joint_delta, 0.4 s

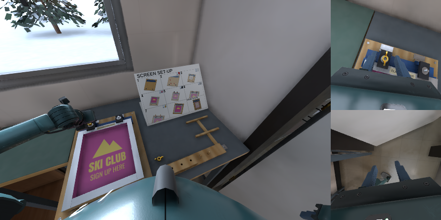R joints 75 132 -125 134 -136 45 71, 120 -489 -8, 16 -19 -97, -77 -64 -1, 50. L joints 39 72 -53 119 -146 75 76, 480 388 85, 57 29 -77, 44 -90 -1, 50. Torso joints 374. Base. Head 0 43. Camera 112 0 507, 73 0 -68, 0 -100 0

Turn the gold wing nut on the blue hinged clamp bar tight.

L604442539332803641299500 B500500500
